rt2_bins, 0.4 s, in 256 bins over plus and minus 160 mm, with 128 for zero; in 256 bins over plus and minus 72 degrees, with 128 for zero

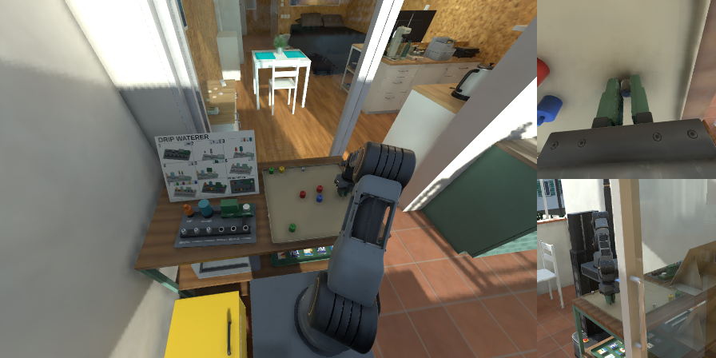R 507 -259 28, 0 -1 -100, -1 -100 1, 13. Base. Head -7 47. Camera 19 157 693, 68 -8 -73, -12 -99 0

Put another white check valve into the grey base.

0 128 130 136 128 128 128 255 128 128 128 128 128
